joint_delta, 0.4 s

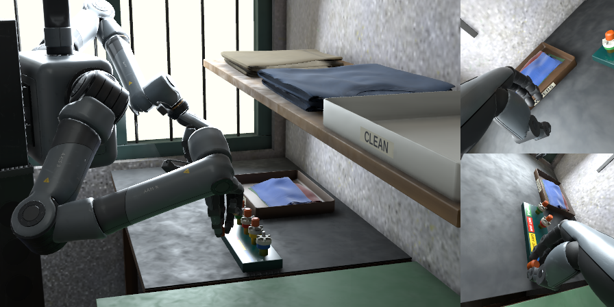R joints -41 25 48 130 -97 91 121, 252 -377 103, -1 -1 -100, 77 64 -1, 8, tips 16 32 123, 24 58 125, 6 54 124, -14 42 56. L joints 108 68 -123 144 33 -46 97, 431 36 131, -1 0 -100, -88 47 1, 40, tips 17 -18 123, 26 -75 124, 6 -74 124, -13 -40 66. Torso joints 565. Base. Camera -443 -1588 633, 49 83 -26, 86 -51 -1

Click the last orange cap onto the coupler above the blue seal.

R582551476444441462610492t503520493i499488495m500491496r500500500 L500500500500500500500501t500499500i500500500m500499501r500500499 B500500500
